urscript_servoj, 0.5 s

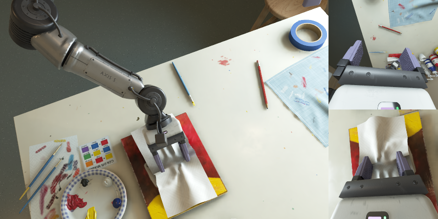R joints 91 25 -121 76 37 -40 -89, 736 -168 40, 77 2 -64, 3 -100 0, 60. L joints 115 47 -101 97 108 -91 128, 538 256 290, 4 -5 -100, 98 -18 5, 94. Torso joints 287. Camera 1007 -237 831, -47 11 -88, 36 93 -7
servoj([1.5917, 0.4297, -2.1189, 1.3328, 0.6430, -0.6966, -1.5608]) # right
rq_move(91) # right
servoj([1.9990, 0.8220, -1.7670, 1.6848, 1.8792, -1.5952, 2.2371]) # left
rq_move(0) # left
set_torso([0.287])

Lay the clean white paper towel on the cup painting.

servoj([1.7285, 0.5553, -2.1270, 1.5135, 0.7299, -0.7417, -1.6303]) # right
servoj([1.9991, 0.8229, -1.7671, 1.6872, 1.8796, -1.5951, 2.2385]) # left
